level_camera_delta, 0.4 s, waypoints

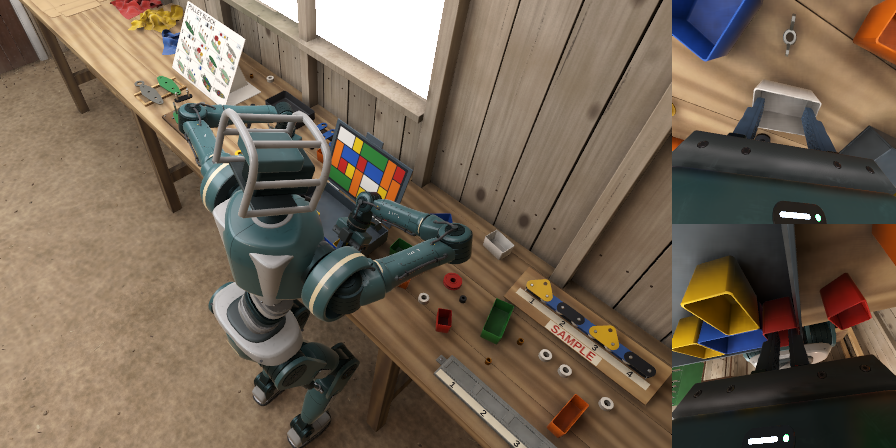R 18 1222 874, -42 82 -39, 68 -1 -73, 14. L -167 1233 1331, 0 100 0, 83 0 -56, 53. Base. Camera 1274, 1 77 64, 100 -1 0

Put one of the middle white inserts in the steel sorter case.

R500509500500500500493 L500500500500500500503 B500500500
